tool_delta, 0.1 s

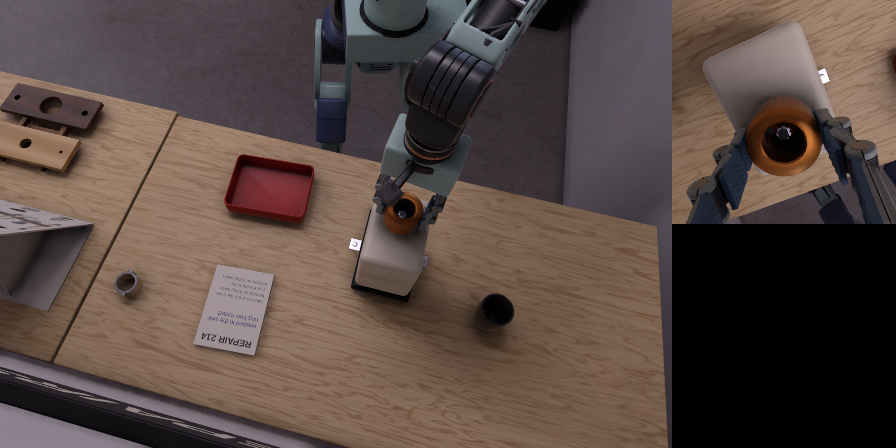R 124 633 320, -1 100 -1, -92 0 38, 58. Base. Camera 820, 2 91 42, 100 -3 0

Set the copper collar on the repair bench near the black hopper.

R501499500500500467486 B500500500
